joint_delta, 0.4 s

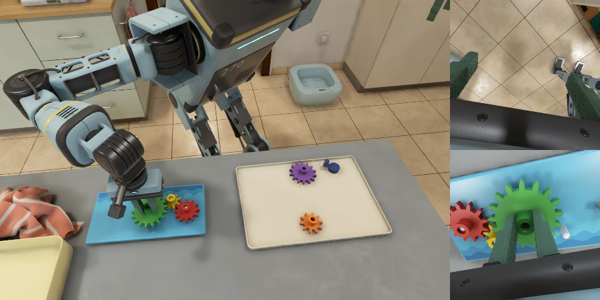R joints 127 107 -97 125 -92 89 -127, 311 -508 65, 2 1 -100, -56 -83 -2, 21. L joints 15 113 24 84 112 -99 3, 442 562 264, 0 0 -100, 0 -100 0, 110. Torso joints 353. Base. Camera 711 -571 673, -52 41 -75, 65 76 -3

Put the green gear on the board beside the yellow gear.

R478498476498479459500480 B500500500
